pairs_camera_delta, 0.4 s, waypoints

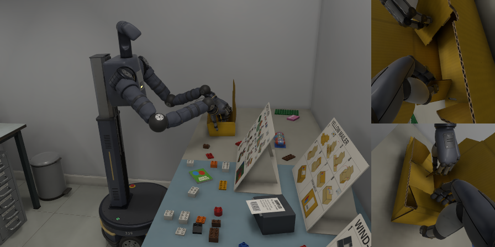R 199 8 1802, 26 85 45, 39 -52 76, 63, tips 15 6 124, 21 84 125, 4 85 125, -12 85 122, -27 87 110. L 263 -41 1965, 56 68 48, -37 -31 88, 0, tips 15 -45 121, 19 -57 125, 3 -54 124, -13 -51 120, -28 -53 109. Base. Camera 726, -5 -93 -36

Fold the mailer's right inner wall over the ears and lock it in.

R: position x=+17 y=+4 z=+3 rotation rx=+1.5 ry=-13.8 rz=-9.0 grip=-12 thumb thumb_x=+0 thumb_y=+10 thumb_z=+0 index index_x=+0 index_y=-5 index_z=+0 middle middle_x=+0 middle_y=-2 middle_z=+0 ring ring_x=+0 ring_y=-6 ring_z=+0 little little_x=+0 little_y=-6 little_z=+0 | L: position x=-1 y=+12 z=+4 rotation rx=+0.2 ry=-0.4 rz=+1.4 thumb thumb_x=+6 thumb_y=-33 thumb_z=-22 index index_x=+0 index_y=+24 index_z=-11 middle middle_x=+1 middle_y=+9 middle_z=-4 ring ring_x=+1 ring_y=+3 ring_z=-1 little little_x=+0 little_y=+0 little_z=+0 | base forward=+0 left=+0 turn_left=+0.0
